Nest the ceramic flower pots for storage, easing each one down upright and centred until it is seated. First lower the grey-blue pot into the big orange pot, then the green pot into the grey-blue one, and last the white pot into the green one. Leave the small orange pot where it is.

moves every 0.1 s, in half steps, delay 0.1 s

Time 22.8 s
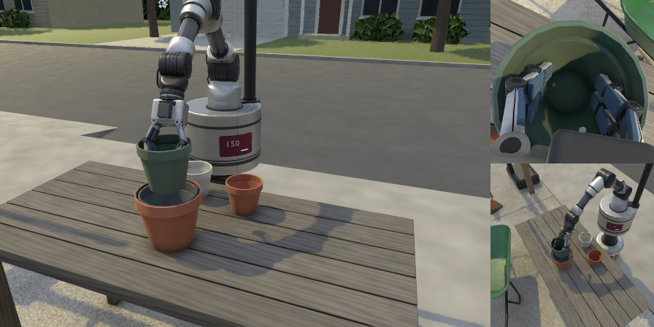C523 R450596474491587451402500518071e468502577

R500496500500500500540
R500496500500500500540
R500498500500500500540
R500500502500500500540
R500510502502500500540
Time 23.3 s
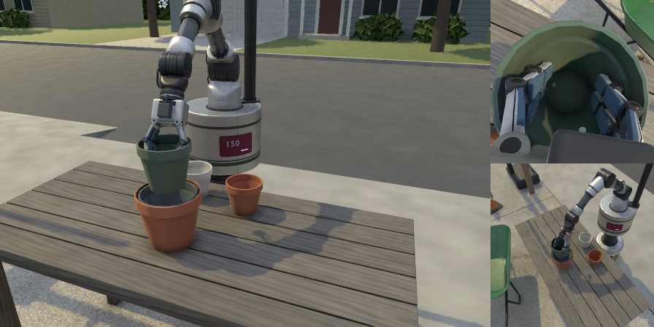C523 R450596474491587451402500518071e468502577

R500526502504500501540
R500550502506500499540
R499568504506500499540
R499578504506500499540
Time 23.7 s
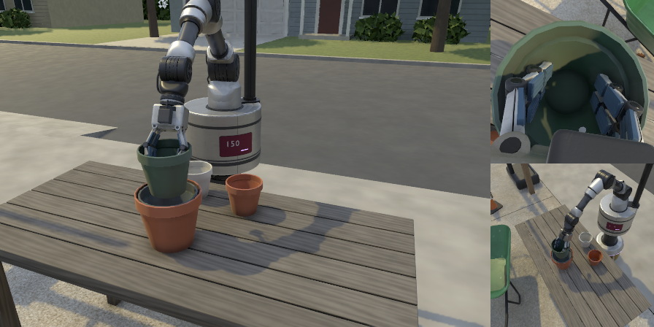C523 R449603474491588453402500518071e467507574

R499584504504500499540
R500582502502500500540
R500576502500500500540
R502560502500500500540
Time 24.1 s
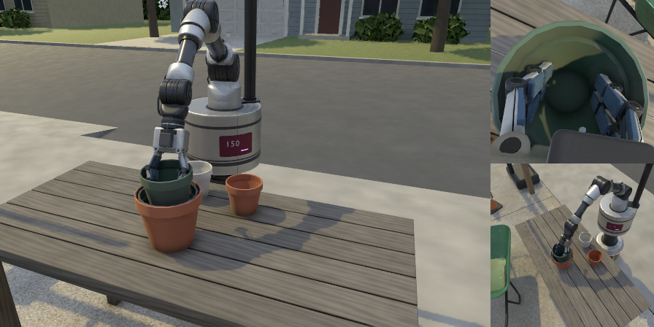C523 R449618474492589456402500518071e467513569

R502548502500500500540
R500536502500500500540
R500530502500500500540
R500524502500500500540
